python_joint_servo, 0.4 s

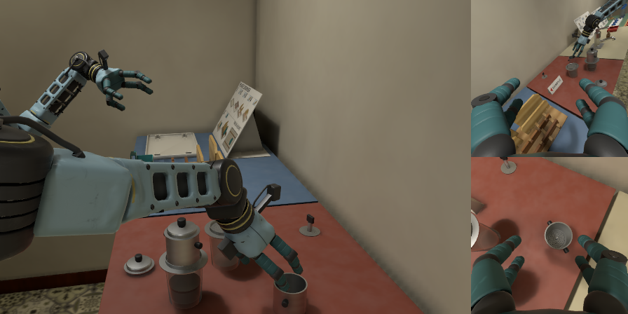R joints 77 80 -97 111 -117 43 -58, 522 -347 107, 53 10 -84, 19 -98 0, 84, tips 19 -50 131, 19 50 131, -19 50 131, -19 -50 131. L joints 8 36 25 118 -79 86 -149, 454 248 335, 45 -84 -30, -88 -35 -32, 88, tips 19 52 131, 19 -52 131, -19 -52 131, -19 52 131. Torso joints 772. Base. Camera 192 -821 498, 46 83 -32, 88 -48 0
right.servo_j([1.344, 1.388, -1.695, 1.930, -2.042, 0.742, -1.019])
right.gripper.move(0.084)
right.move_thumb(0.019, -0.050, 0.131)
right.move_index(0.019, 0.050, 0.131)
right.move_middle(-0.019, 0.050, 0.131)
right.move_ring(-0.019, -0.050, 0.131)
left.servo_j([0.139, 0.625, 0.444, 2.064, -1.384, 1.495, -2.602])
left.gripper.move(0.088)
left.move_thumb(0.019, 0.052, 0.131)
left.move_index(0.019, -0.052, 0.131)
left.move_middle(-0.019, -0.052, 0.131)
left.move_ring(-0.019, 0.052, 0.131)
torso.move(0.772)
base.move(0.000, 0.000, 0.000)

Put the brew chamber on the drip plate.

right.servo_j([1.304, 1.453, -1.708, 1.910, -2.045, 0.597, -1.094])
right.move_ring(-0.019, -0.049, 0.132)
left.servo_j([0.139, 0.625, 0.443, 2.064, -1.385, 1.494, -2.602])
left.move_thumb(0.019, 0.053, 0.131)
